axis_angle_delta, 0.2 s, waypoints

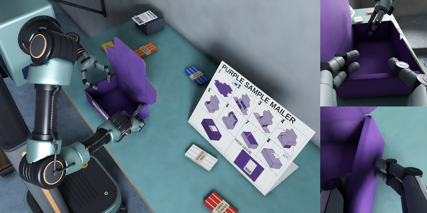R 310 -232 37, 55 41 -73, 24 -91 -33, 6, tips 0 -15 146, 12 8 144, -12 8 143. L 295 -14 87, 0 -94 -34, -99 5 -14, 49, tips 0 34 146, 12 -33 146, -12 -32 147. Base. Camera -157 -966 1150, 40 50 -77, 77 -63 0

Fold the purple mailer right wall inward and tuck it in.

right position: 0.3 0.0 -0.5; rotation: 0.79 -0.30 0.53 3.8; gripper: 0.0; thumb: 0.0 1.1 -0.4; index: 0.0 -0.7 -0.3; middle: 0.0 -0.6 -0.2
left position: 0.0 0.0 -0.5; rotation: 0.02 -0.90 0.43 0.8; gripper: 5.1; thumb: 0.0 0.1 0.1; index: 0.0 0.0 0.0; middle: 0.0 0.0 0.0
base: 0.0 0.0 0.0
